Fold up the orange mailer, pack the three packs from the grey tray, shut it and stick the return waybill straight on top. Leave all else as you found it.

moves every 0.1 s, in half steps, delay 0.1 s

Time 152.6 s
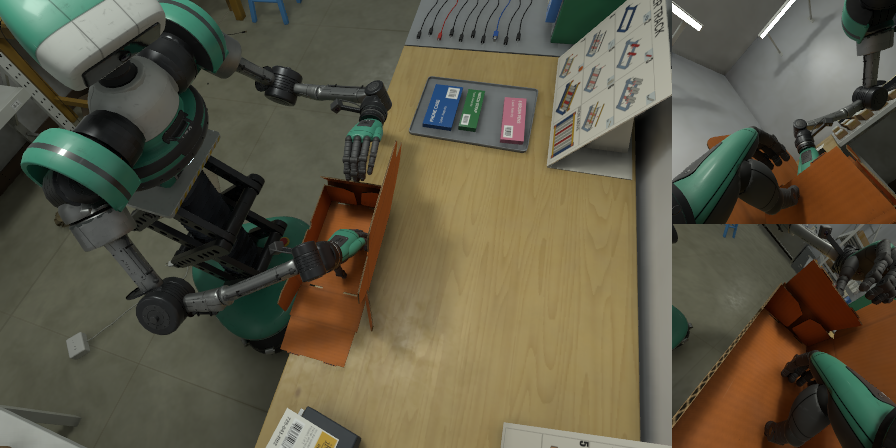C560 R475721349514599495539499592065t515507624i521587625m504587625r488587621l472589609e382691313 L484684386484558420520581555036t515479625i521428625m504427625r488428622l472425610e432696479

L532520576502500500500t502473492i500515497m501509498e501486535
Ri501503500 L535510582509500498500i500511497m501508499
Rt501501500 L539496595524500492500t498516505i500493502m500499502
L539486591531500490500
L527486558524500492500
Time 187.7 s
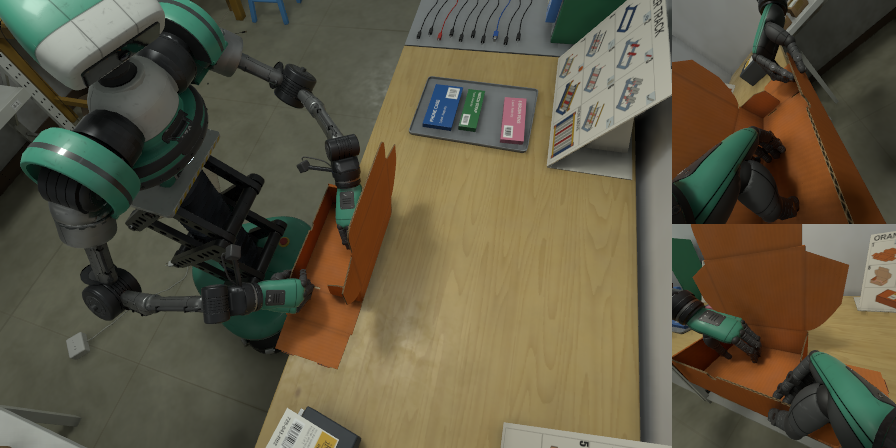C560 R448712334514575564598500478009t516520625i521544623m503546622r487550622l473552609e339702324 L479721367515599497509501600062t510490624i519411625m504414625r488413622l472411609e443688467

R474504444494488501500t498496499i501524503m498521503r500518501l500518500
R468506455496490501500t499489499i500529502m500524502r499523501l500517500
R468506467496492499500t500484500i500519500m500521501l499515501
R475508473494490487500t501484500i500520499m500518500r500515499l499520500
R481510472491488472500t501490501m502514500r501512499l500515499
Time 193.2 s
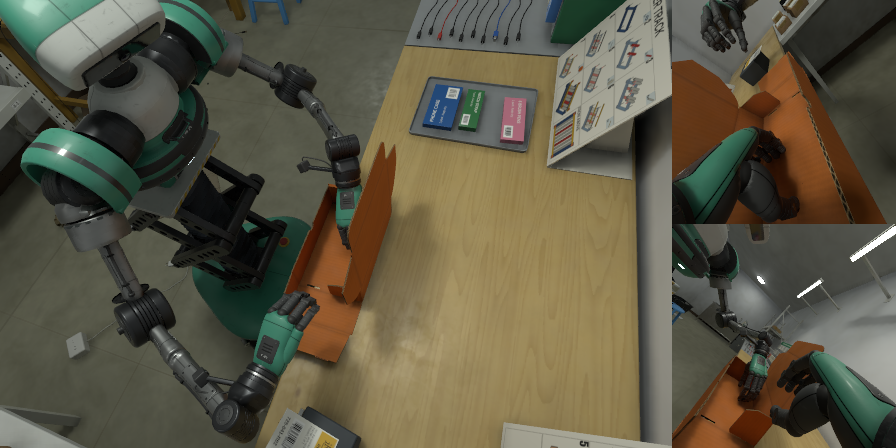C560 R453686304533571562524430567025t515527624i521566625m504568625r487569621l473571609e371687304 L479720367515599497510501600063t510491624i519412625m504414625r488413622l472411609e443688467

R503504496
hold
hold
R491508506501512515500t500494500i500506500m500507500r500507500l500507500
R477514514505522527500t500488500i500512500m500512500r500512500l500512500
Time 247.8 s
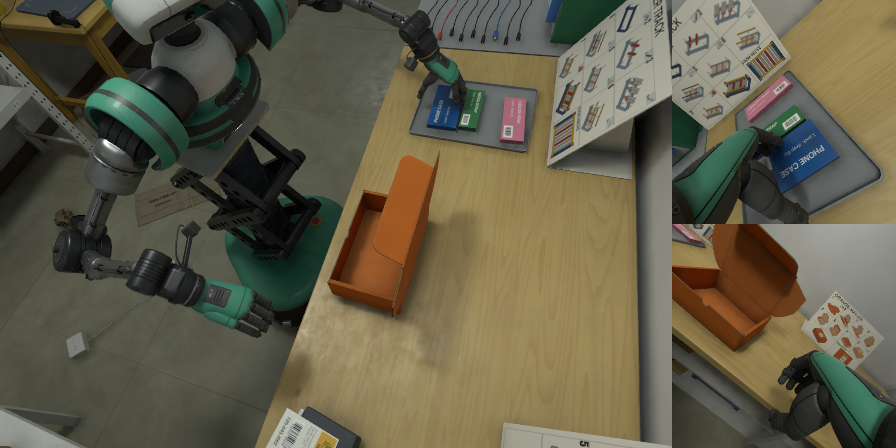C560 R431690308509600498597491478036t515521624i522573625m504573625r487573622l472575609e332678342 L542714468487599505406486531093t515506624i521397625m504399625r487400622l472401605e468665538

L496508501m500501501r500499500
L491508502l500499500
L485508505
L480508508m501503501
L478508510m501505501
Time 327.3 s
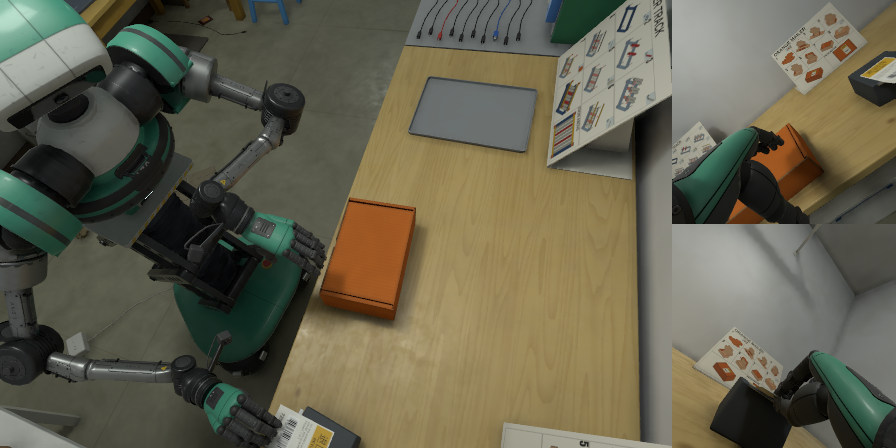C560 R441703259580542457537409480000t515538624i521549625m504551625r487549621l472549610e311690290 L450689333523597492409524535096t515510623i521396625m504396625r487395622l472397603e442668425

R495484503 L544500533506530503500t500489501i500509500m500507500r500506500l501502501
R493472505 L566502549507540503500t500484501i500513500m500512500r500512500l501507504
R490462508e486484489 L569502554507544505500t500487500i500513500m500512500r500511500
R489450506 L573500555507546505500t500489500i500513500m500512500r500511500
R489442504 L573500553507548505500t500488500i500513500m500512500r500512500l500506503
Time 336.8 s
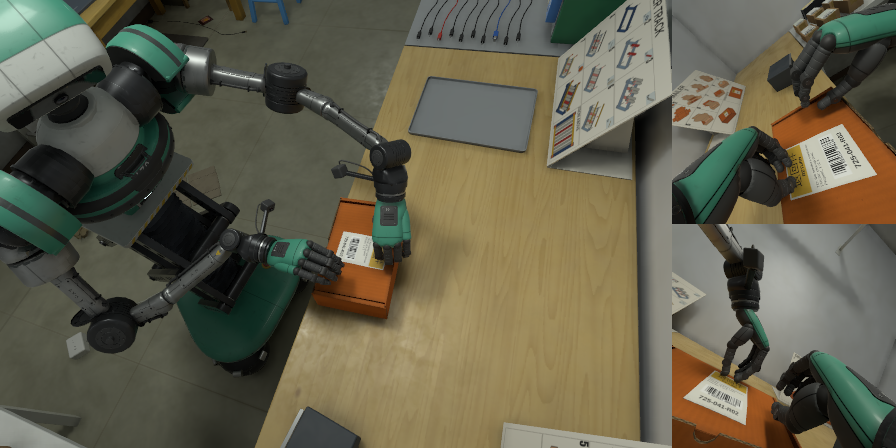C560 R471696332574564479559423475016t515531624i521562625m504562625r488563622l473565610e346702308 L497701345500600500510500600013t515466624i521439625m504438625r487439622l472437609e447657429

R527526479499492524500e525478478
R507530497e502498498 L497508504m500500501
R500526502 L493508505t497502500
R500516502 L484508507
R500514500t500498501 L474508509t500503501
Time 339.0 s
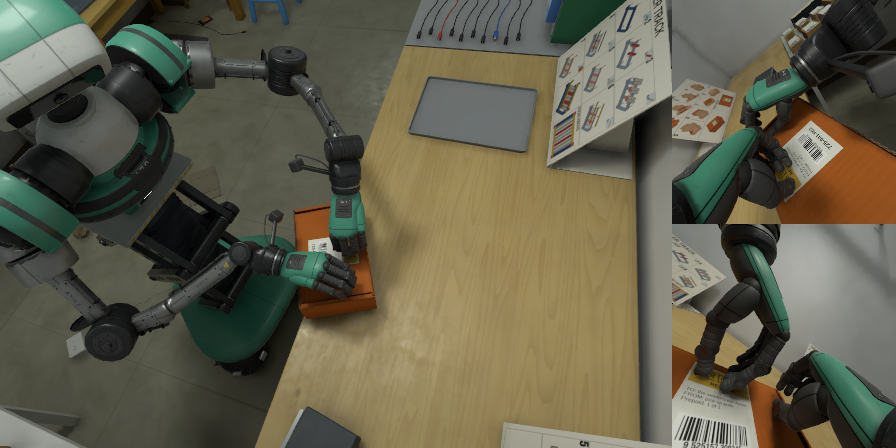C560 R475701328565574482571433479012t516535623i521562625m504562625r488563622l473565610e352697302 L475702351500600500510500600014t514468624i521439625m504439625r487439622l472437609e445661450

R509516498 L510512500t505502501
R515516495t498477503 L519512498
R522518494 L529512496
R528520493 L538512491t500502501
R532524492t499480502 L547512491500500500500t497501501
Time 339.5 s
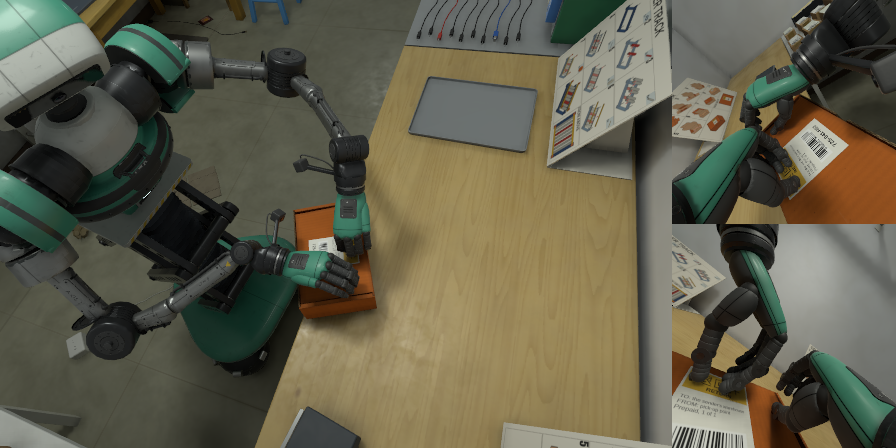C560 R478700327565574482571432480016t514530625i521562625m504562625r488563622l473565610e354696303 L479701350500600500510500600014t522468625i521439625m504440625r487439622l472437609e446661446

R535524488 L553514490
R537526489t500482502 L554514492t495501500
R539526489t500483502 L555514490t493502500
R538526491 L553514490t492502500
R536528491 L551514492t491502500
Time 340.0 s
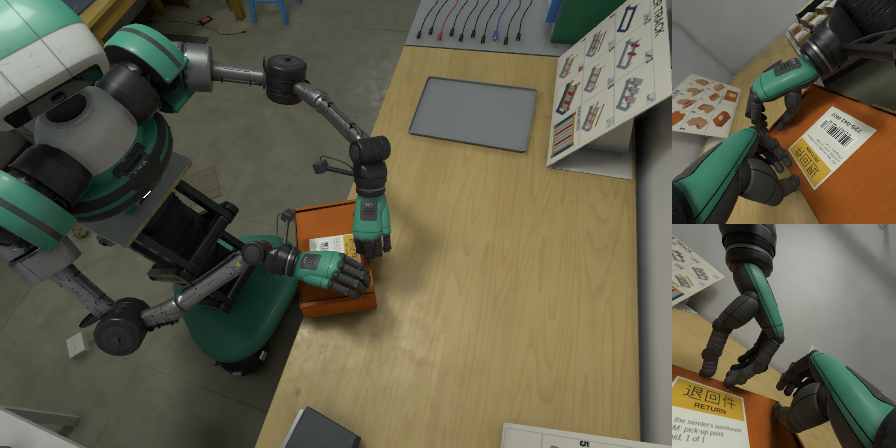C560 R484699326565574482571433480016t514531625i521562625m504562625r488563622l473565610e359695305 L490702348500600500510500600013t518468625i521440625m504440625r487439622l472437609e447660438

R532528492t500482502 L544512492t494500500
R526528493t500481502 L536512495t499499500i500497501
R518526493 L526502493t502499500
L515500497t502499500
hold
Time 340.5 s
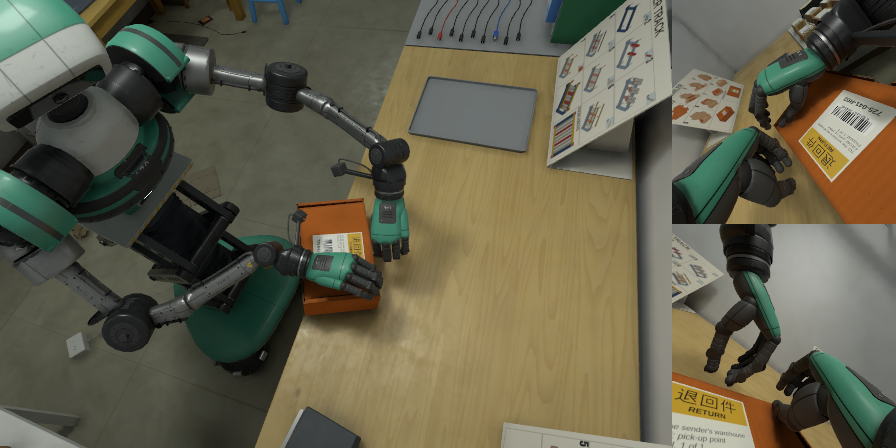C560 R489700326565574482571433480014t516533624i521562625m504562625r488563622l473565610e363694306 L497703347500600500510500599014t515468625i521439625m504440625r487439622l472437609e447658431

R505522497
Rt498479502
hold
hold
hold
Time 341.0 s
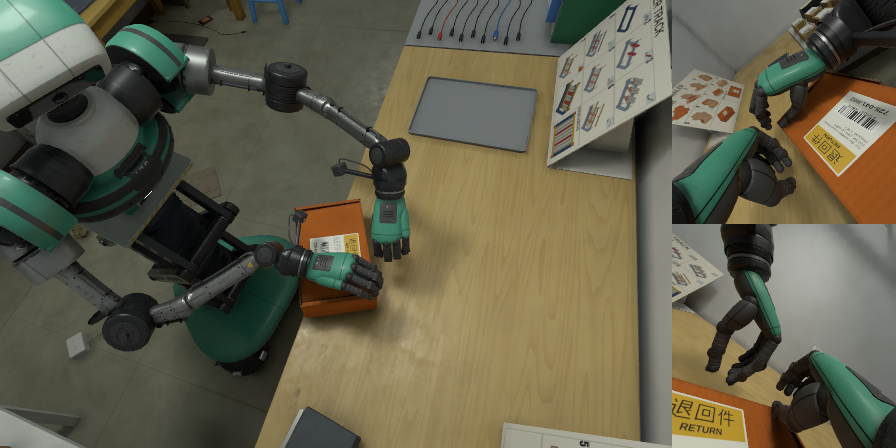C560 R489700326565574482571432480015t515532624i521562625m504562625r488563622l473565610e363694306 L497703347500600500510500600013t515467625i521439625m504440625r487439622l472437609e447658431

L505506497
L507506495
hold
hold
hold
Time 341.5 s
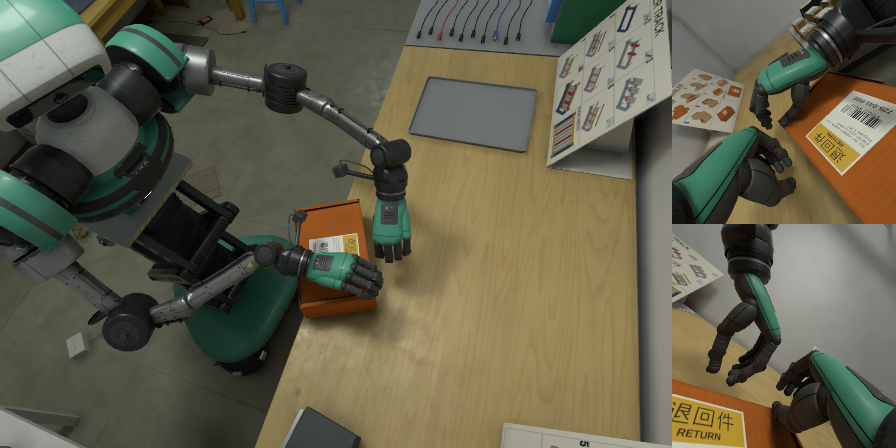C560 R489700326565574482571432480015t515532624i521562625m504562625r488563622l473565610e363694306 L497703346500600500510500600013t515467625i521439625m504440625r487439622l472437609e447658430

L500492500
L495482503
Rt498481503 L482478509e506492534
R503522496 L464486515
R503518496 L445494520
R503510496 L437500520
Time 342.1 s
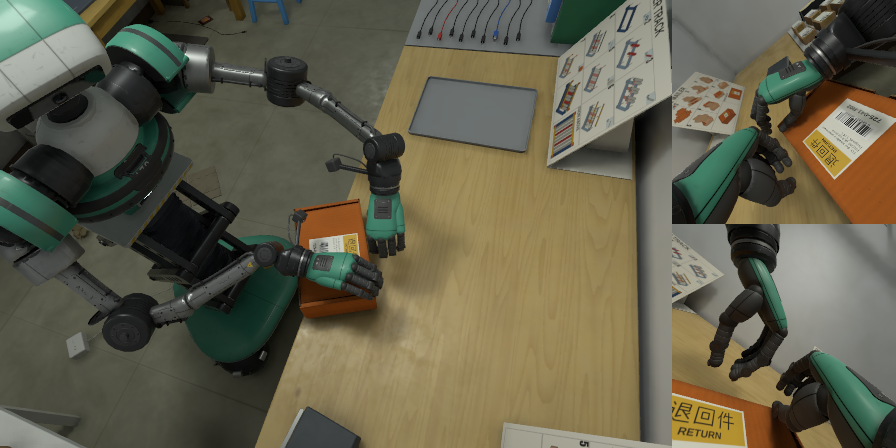C560 R489700326565574482571433480014t515533624i521562625m504562625r488563622l473565610e363694306 L492699349501600500510500600013t515467625i521439625m504440625r487439622l472437609e447658440

R503496494t498480502e503492493 L444508516
R498484498 L460512508
R472474509498498500500t498484501 L479510504
R440472525499494496500t499491500
R415472537499494494500t500503500
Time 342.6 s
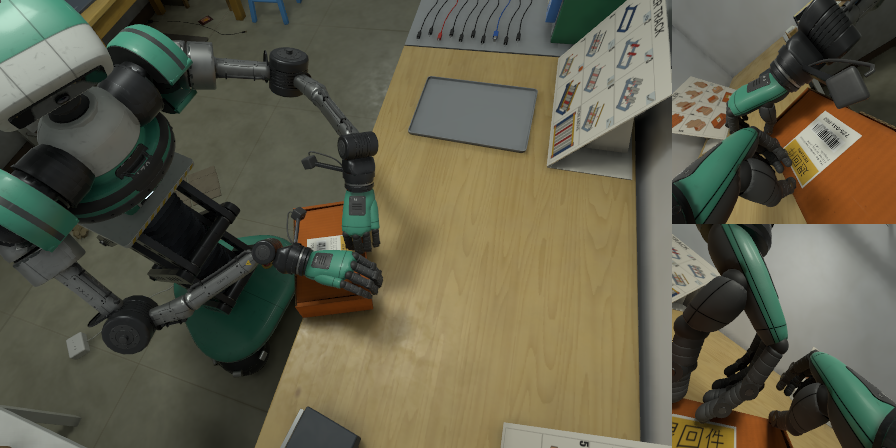C560 R486696327565574482572433481032t513515626i521562625m504562625r488563622l473565610e360694303 L482701351500600500510500600013t515467625i521439625m504440625r487439622l472437609e446660447

R406476541499494494500t501514499e437516480 L498498500
R404484544499494496500t502515498e434514481
R404496544499494496500t501511498e432514485
R403506546499494496500
R405516549499494496500t500502500
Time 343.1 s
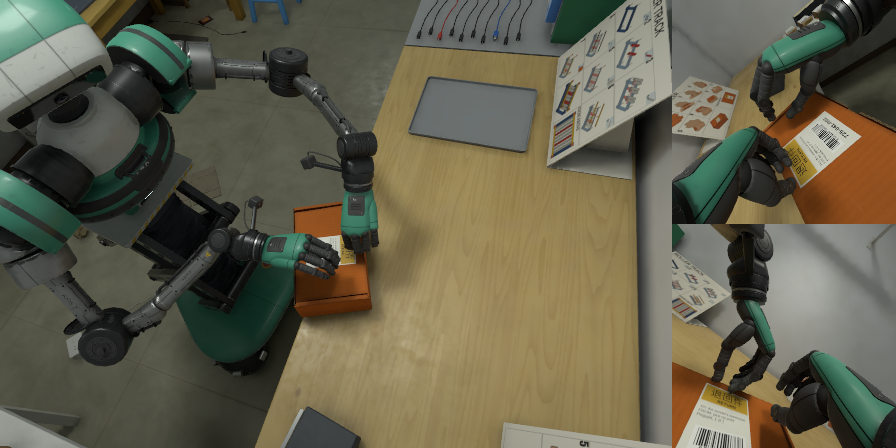C560 R465692336569571485569430484018t515529625i521562625m504562625r488563622l473565610e347697300 L481701351500600500510500600013t515467625i521439625m504440625r487439622l472437609e446660447

R408526551499494496500
R412536552499494496500e425510508
R418546555499494496500e429508511
R426554557499494496500e434506514
R440562558499492496500
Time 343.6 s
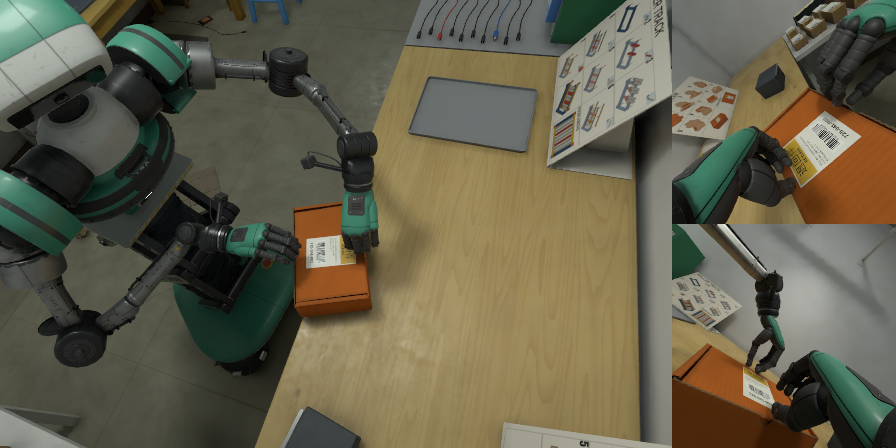C560 R443698348572568488567427489016t515531625i521562625m504562625r488563622l473565610e328701301 L481701351500600500510500600013t515467625i521439625m504440625r487439622l472437609e446660447

R456562557499492496500
R478554549499492494500
R497540538501494494500
R514524523500496498500
R522510510500498500500
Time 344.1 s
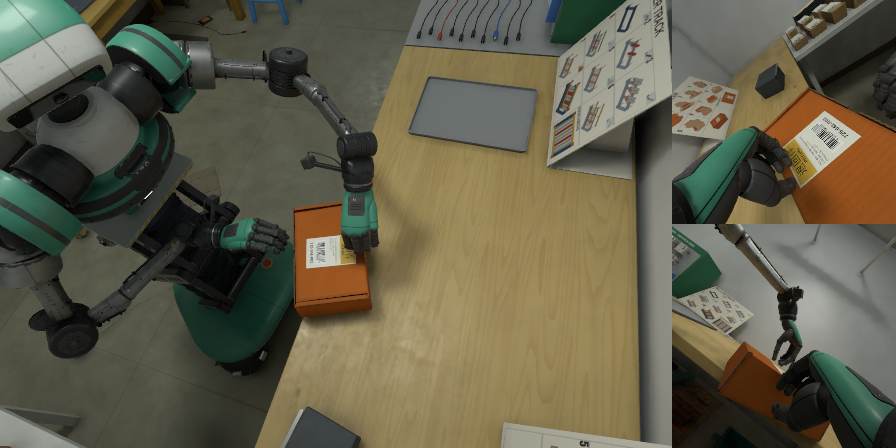C560 R434712361576564492564423493016t515531625i521562625m504562625r488563622l473565610e320703307 L481701351500600500510500600013t515467625i521439625m504440625r487439622l472437609e446660447

R524502503
R516500501
R508500500
hold
Rm500501501
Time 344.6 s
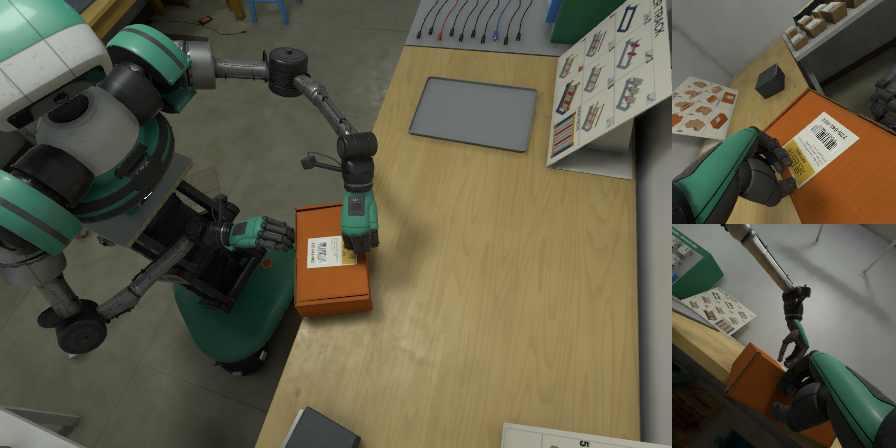C560 R438713362576564493564423494015t515531625i521562625m504562625r488563622l473565610e323704309 L481701351500600500510500600013t515467625i521439625m504440625r487439622l472437609e446660447

R500500500
Rm499501501
hold
hold
Rm500501500 L498498502
L498496502
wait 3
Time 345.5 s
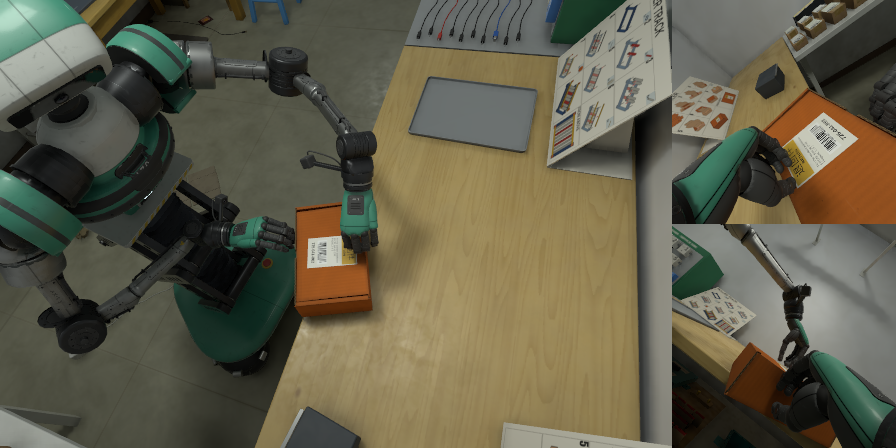C560 R438713362576564492564423494016t515531625i521562625m504562625r488563622l473565610e323704309 L481700352500600500510500600013t515467625i521439625m504440625r487439622l472437609e446660448

R504500501
R508500500
R515500499 L508494500
R520498500m501501500 L516488501
R529498499 L520484500
R535500499e532504504 L520488500
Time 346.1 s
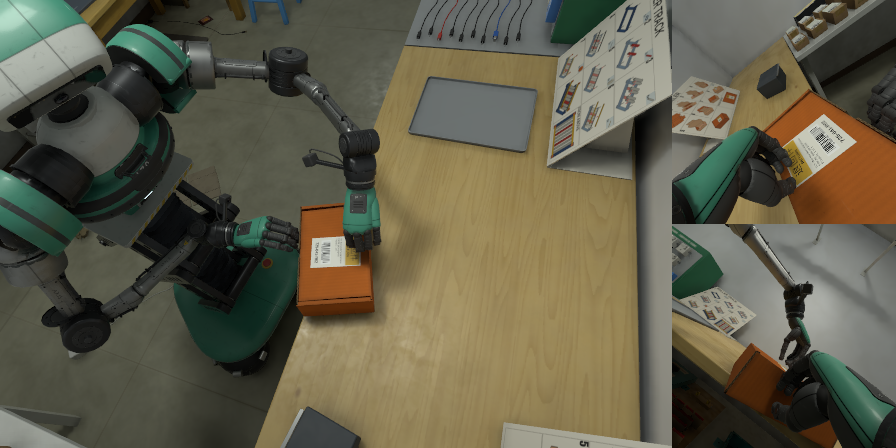C560 R441713362576564492564423494016t515531625i521562625m504562625r488563622l473565610e325705309 L483699352500600500510500600013t515467625i521439625m504440625r487439622l472437609e446659447

R543500498e538504505 L519492496
R549500497e541504508 L520494494
R553498498m499501500e542502512 L518496491
R553500498 L518496489500502500500
R551500500m499502500 L515496485
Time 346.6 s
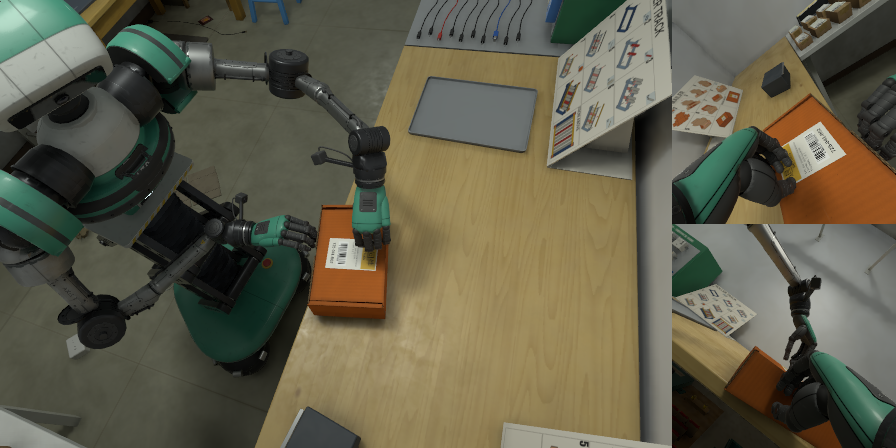C560 R454713362576564492564423494016t515531625i521562625m504562625r488563622l473565610e336706312 L488697350500600500510500599013t515467625i521439625m504440625r487439622l472437609e447658442

R549500497 L516496483
R547498497m500502501 L514498478
R541498498 L517498477
R533498500 L513498474500502500500
R522500500 L512498472
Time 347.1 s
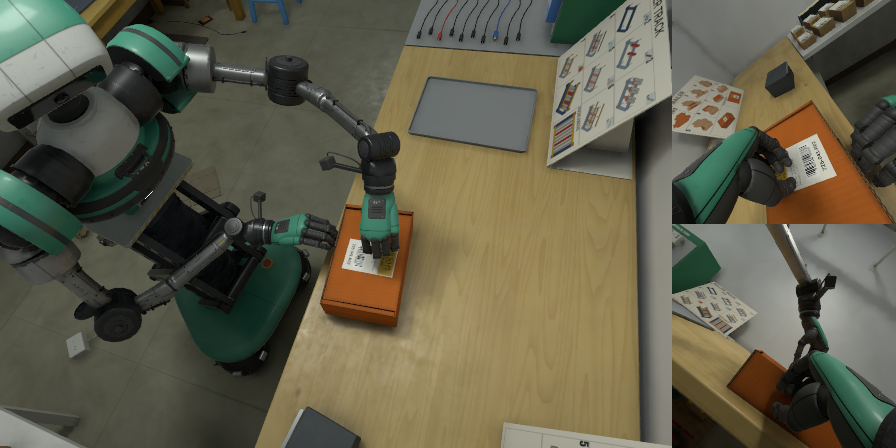C560 R465713362576564492564423494016t515531625i521562625m504563625r488563622l473565610e344706315 L492697345499600500511500599013t515467625i521439625m504440625r487439622l472437609e448656434

R514500501 L512498468500502498500
R508500500 L512498468500502498500
L506498479
hold
Rm500500501
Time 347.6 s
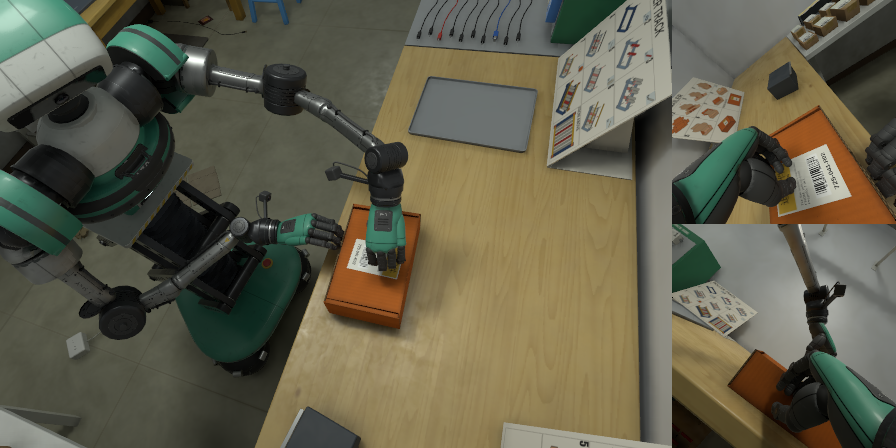C560 R467713362576564493564423494016t515531625i521562625m504563625r488563622l473565610e346705316 L494696339500600500513500599013t515467625i521439625m504440625r487439622l472437609e447654426

hold
L500500500
R498500498 L508504502500498500500
R495500495m500500499 L522510504500494500500
R490500488 L527516505500494500500
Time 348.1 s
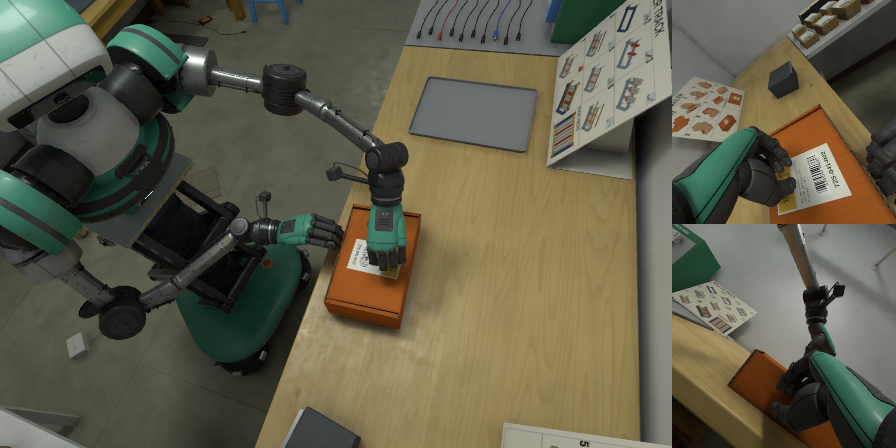C560 R467713361576564492564423494016t515531625i521562625m504563626r488563622l473565610e346705316 L495697339500600500512500599013t515467625i521439625m504440625r487439622l472437609e447655426

R487500475e486494477 L520518500
R486498465e485492471 L509518498
R489498461e485492471 L502516498
R494498470 L500514500
R500500482 L498510502
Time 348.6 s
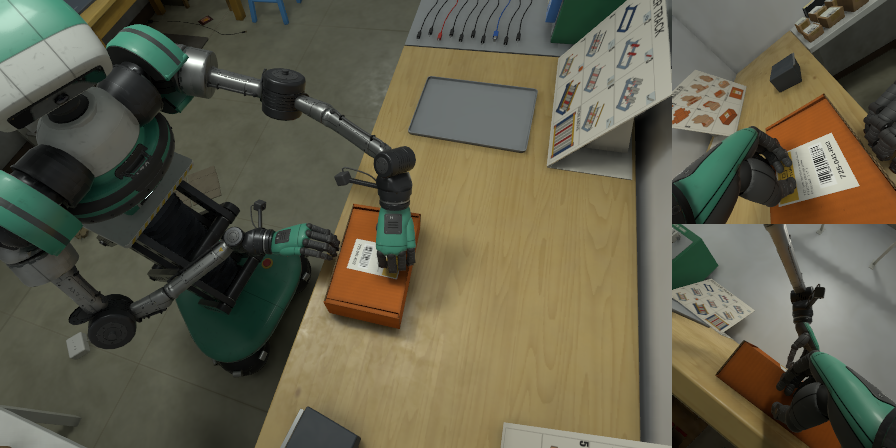C560 R464713354576564492564423494016t515531625i521562625m504563625r488563622l473565610e342704311 L499701340500600500510500600013t515467625i521439625m504440625r487439622l472437609e446655422

R502500490 L495506503
L489506504
L481506504
L472506509t502501500m501499500
L463506511t503501500
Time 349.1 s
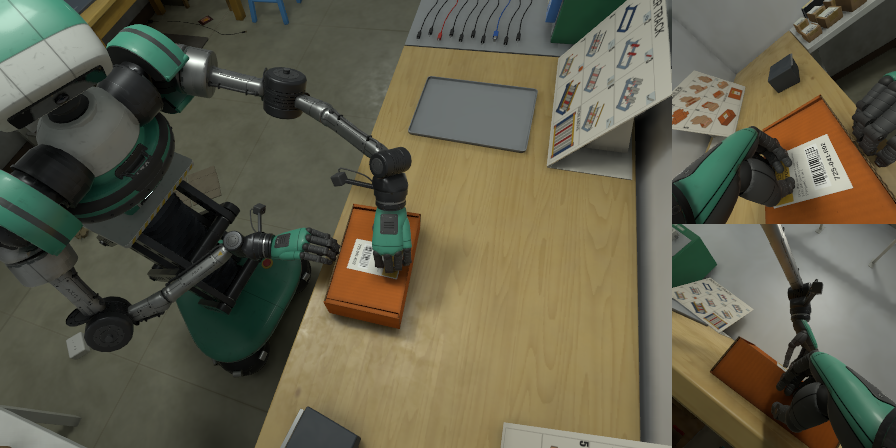C560 R465713352576564493564423494016t515531625i521562625m504563625r488563622l473565610e341704309 L496702340500600500510500600012t513466624i521439625m504440625r487439622l472437609e447657427

L458506514e503512549
L455506514e501510549
L455506514e499510545
L455506514e498512540
L455506514i500501500e497510538
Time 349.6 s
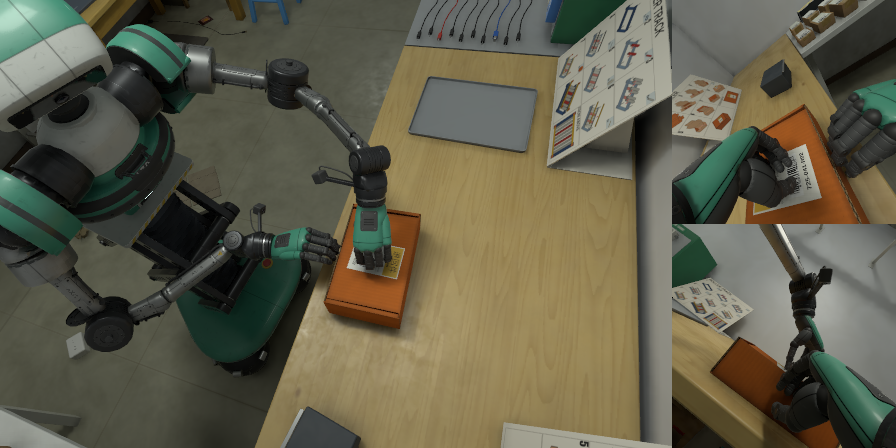C560 R465713353576564493564423494016t515531625i521562625m504563625r488563622l473565610e341704309 L487702343501600500510500600013t515467624i521439625m504439625r487439622l472437609e447659436

L459506512m499500501e495508534
L465506512
Rm500499500 L474506509
L483506505t500501501i500499501m500499501
Lt499500500m500498501
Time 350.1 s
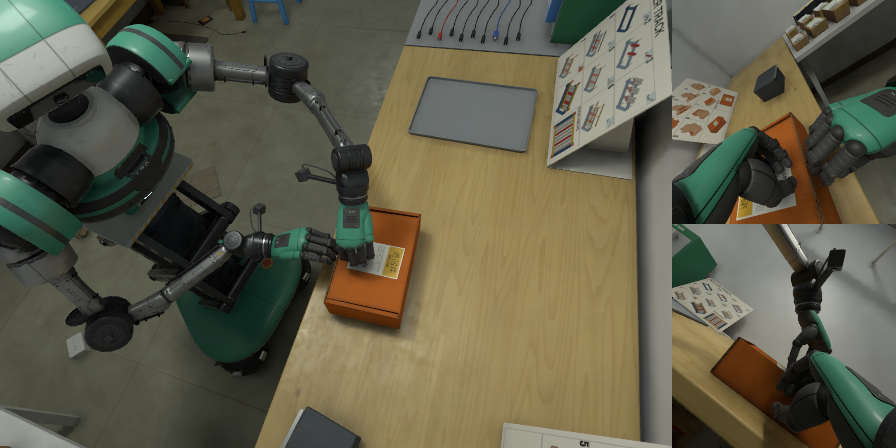C560 R465713353576564492564423494016t515531625i521562625m504562625r488563622l473565610e341704309 L478702345501600500510500600012t516467624i521440625m504441625r487439622l472437609e446661443

Li500499500
Lm500497501
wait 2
Lt500503500i500497500m501494501r500497500l500497500
L500506502t500510500i500491500m501487501r500491500l500491500
L502506502t500518500i500485500m501483501r500487500l500486500
L504504501t500522500i500481500m500476501r500486500l500487500
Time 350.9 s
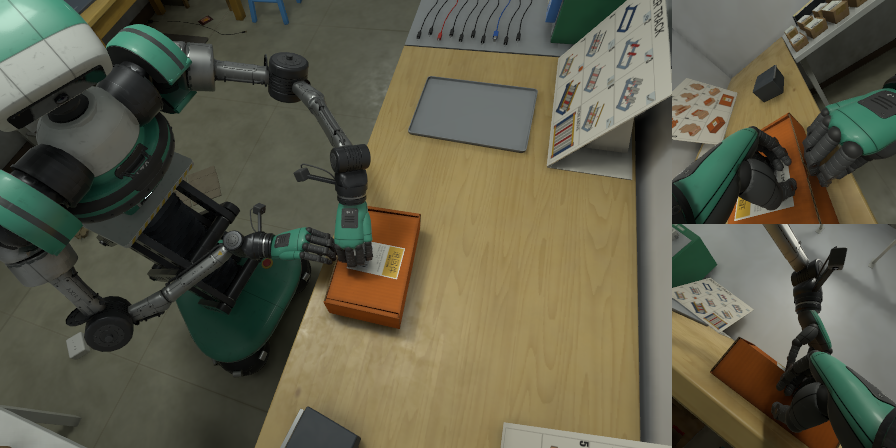C560 R465713353576564492564423494016t515531625i521562625m504562625r488563622l473565610e341704309 L478702345500600500510500600023t515472624i521435625m505434624r487433622l472431609e446661443

L508504500t500519499i499482499m500479500l500491500
L509504496t500506500i499488499m500483500
L511504496t500497500i500498500
L515504495t500494501i500505501m500495501
L524504494t500495500i500506501m499499502
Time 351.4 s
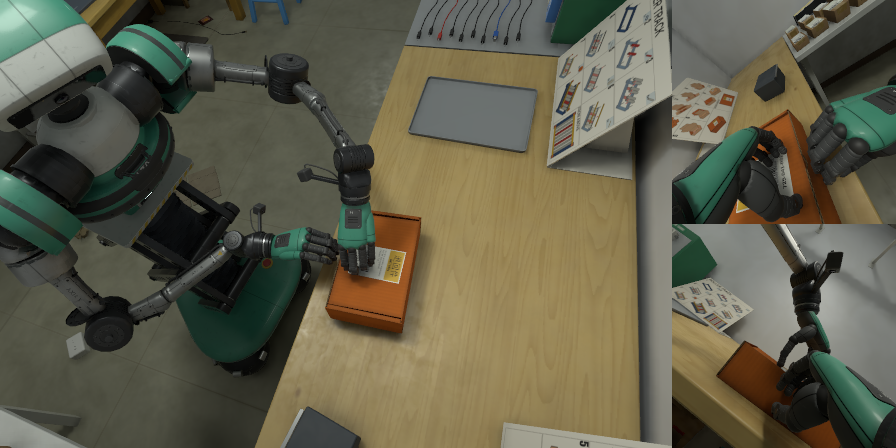C560 R465713353576564492564423494016t515531625i521562625m504562625r488563622l473565610e341704309 L480702345500600500510500600058t515487624i521417625m505411624r487421622l472419609e446661442

L532504492i500505501m499502502
L543504490i500504500m499504502
L549504487i500502500m499505501
L556504486i500500499m499505501
R498498500 L558506485i500499500m499505501
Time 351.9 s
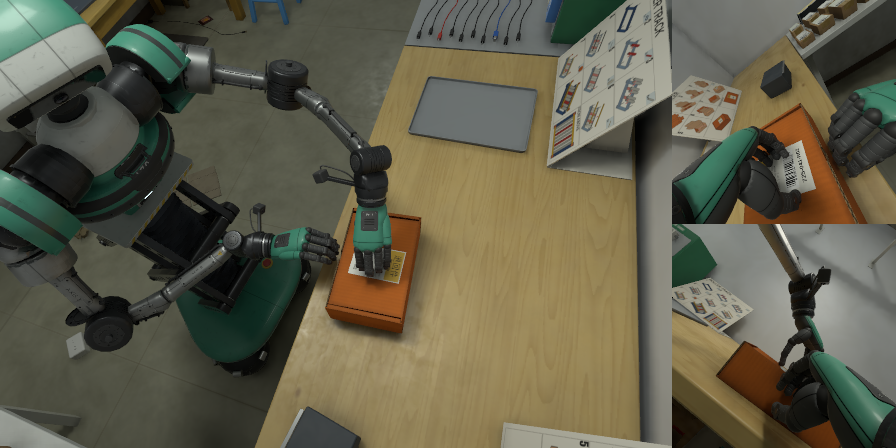C560 R464713353576564492564423494016t515531625i521562625m504562625r488563622l473565610e341704309 L489702342500600499510501599050t515485624i521423625m505417625r487421622l472419609e447660435

R482492500 L558504485
R460482496 L552506486m499502501
R441458470 L540506492
R431438438e440466429 L527502495
R437430416e441450415 L517482505m499497501
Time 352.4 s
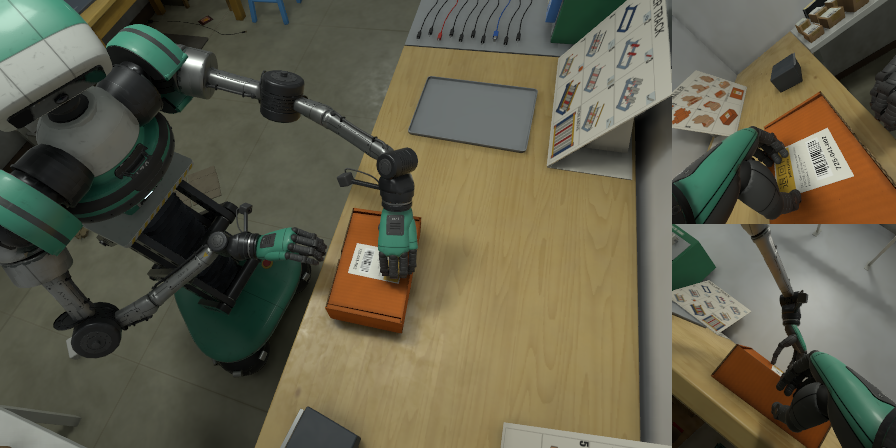C560 R454706347576564492564423494016t515531625i521562625m504562625r488563622l473565610e333701301 L501702339500600499510501599047t515485624i521422625m504424625r487421622l472419609e446654419

R449432408e445440414 L511458518
R464434401e451430419 L507438558
R472436401e455424426 L507436601
R484458434e472446454 L506444625m501500499
R493482474 L502456627e504496615
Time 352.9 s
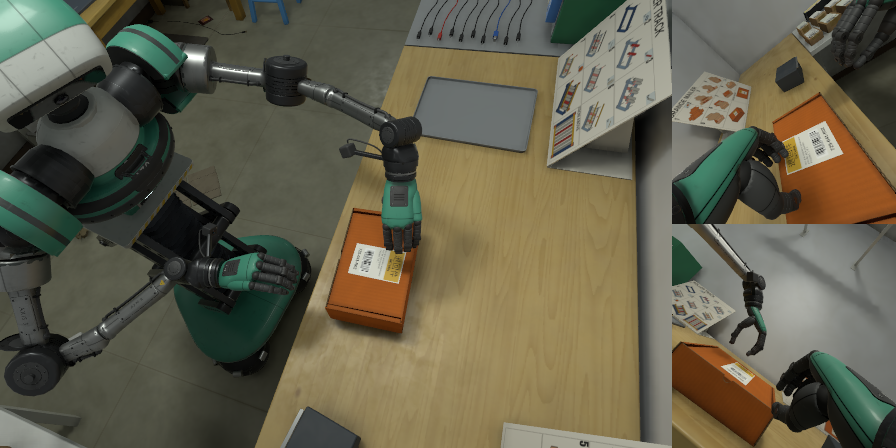C560 R445691325576564493564424494016t515531625i521562625m504562625r488563622l473565610e321685283 L503689355501600500510500600048t515485624i521422625m503421626r487421622l472419609e449652436

L500470626e495496611
L499480622e488498602
L498490583
R500500500
hold
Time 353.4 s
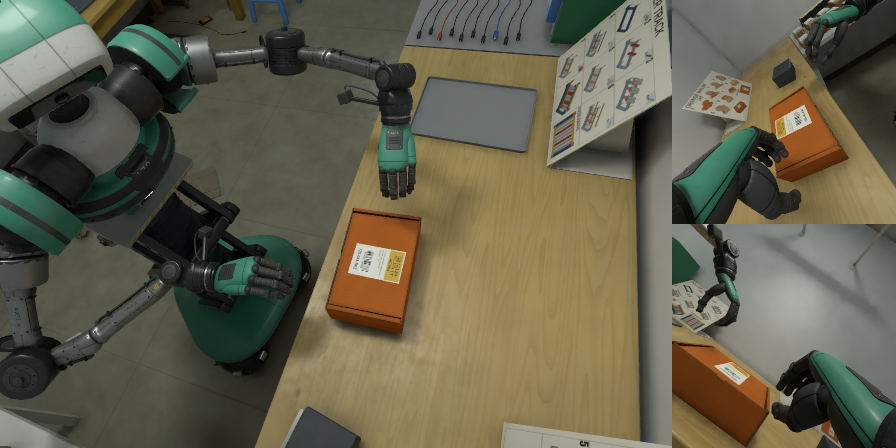C560 R445690325576564493564424494016t515531625i521562625m504562625r488563622l473565610e321685283 L503684378501600500510500600048t515485624i521422625m504421625r487421622l472419609e447652455

L500500498
hold
hold
hold
R500500500
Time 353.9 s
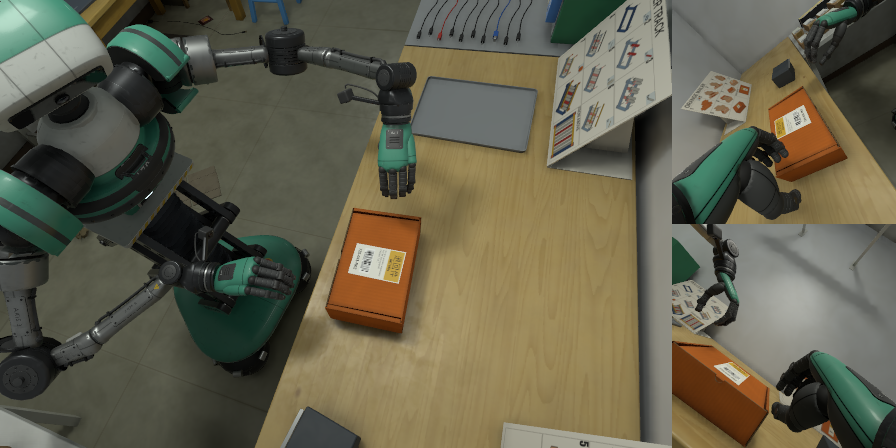C560 R445691324576564493564424494016t515531625i521562625m504562625r488563622l473565610e321685283 L503684378500600500510500600048t515485624i521422625m504421625r487421622l472419609e447652455

hold
hold
hold
hold
hold
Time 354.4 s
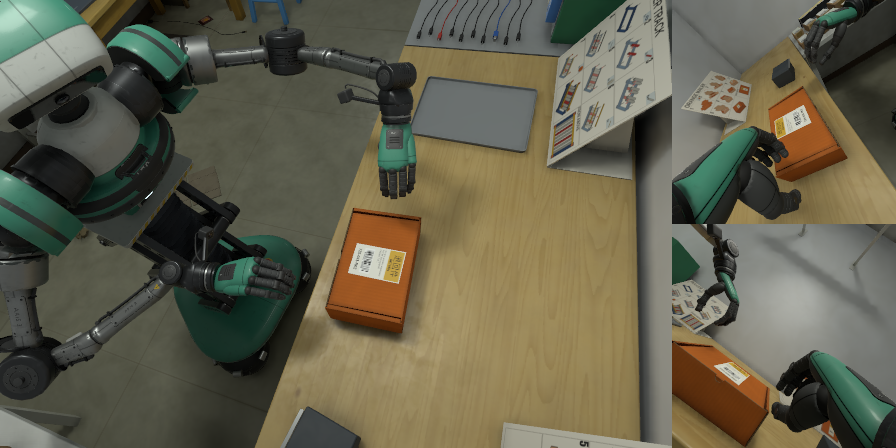C560 R445691324576564493564424494016t515531625i521562625m504562625r488563622l473565610e321685283 L503684378500600500510500600048t515485624i521422625m504421625r487421622l472419609e447652455

hold
hold
hold
hold
hold
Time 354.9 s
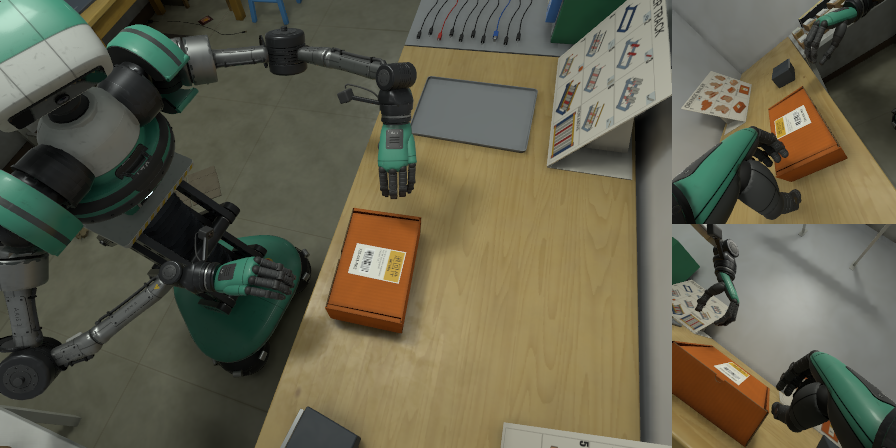C560 R445691324576564493564424494016t515531625i521562625m504562625r488563622l473565610e321685283 L503684378500600500510500600048t515485624i521422625m504421625r487421622l472419609e447652455

done
